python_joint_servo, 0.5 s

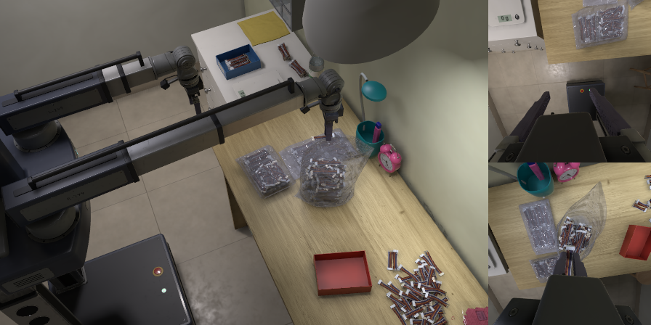R joints -3 235 235 0 -89 18, 923 -129 1049, 1 0 -100, -27 -96 0, 13. L joints 0 41 69 0 -90 0, 561 170 1049, 0 0 -100, 0 -100 0, 80. Torso joints 798. Camera 376 -1064 2342, 16 58 -80, 93 -36 -8
right.servo_j([-0.047, 0.235, 0.235, -0.003, -1.561, 0.322])
right.gripper.move(0.013)
left.servo_j([0.000, 0.041, 0.069, -0.001, -1.571, 0.000])
left.gripper.move(0.080)
torso.move(0.798)

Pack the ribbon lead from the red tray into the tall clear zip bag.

right.servo_j([-0.045, 0.236, 0.236, -0.002, -1.562, 0.249])
right.gripper.move(0.009)
